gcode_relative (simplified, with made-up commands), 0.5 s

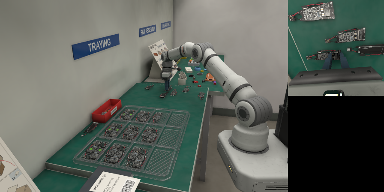R 373 -641 894, 0 0 -100, 35 94 0, 25. Base. Camera 490 873 1410, 3 -93 -35, -100 -2 -3

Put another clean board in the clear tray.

G91 G1 X0.1 Y-0.1 Z2.4 A0.0 B0.0 C0.0 S8.8
